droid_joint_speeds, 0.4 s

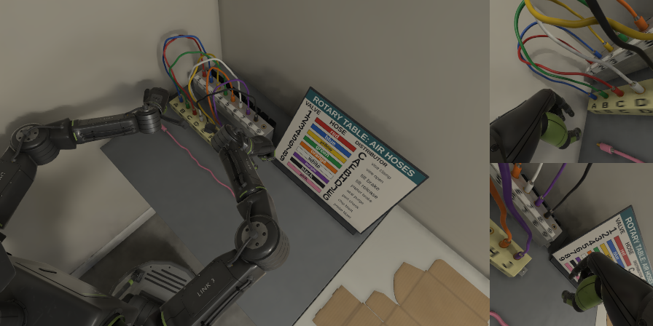R joints 106 29 -119 78 70 -76 69, 610 -253 143, -18 -26 -95, 93 -37 -8, 13, tips 15 28 124, 15 67 125, 6 44 74, -10 41 66, -22 39 59. L joints 81 16 -90 68 27 -80 70, 687 149 116, 18 33 -93, -94 -23 -27, 13, tips 15 -27 124, 15 -67 126, 7 -44 74, -10 -40 66, -22 -39 60. Torso joints 458. Base. Camera 209 -359 1034, 39 15 -91, 39 -92 1

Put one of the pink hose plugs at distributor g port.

[0.01, 0.01, 0.00, 0.03, -0.01, -0.01, 0.02, 0.87, 0.000, 0.000, 0.000, 0.000, 0.000, 0.000, 0.000, 0.000, 0.000, 0.000, 0.000, 0.000, 0.000, 0.000, 0.000, 0.00, 0.02, 0.00, 0.04, 0.00, -0.02, 0.01, 0.86, 0.000, 0.000, 0.000, 0.000, 0.000, 0.000, 0.000, 0.000, 0.000, 0.000, 0.000, 0.000, 0.000, 0.000, 0.000, 0.000, -0.153, -0.024, -0.344]
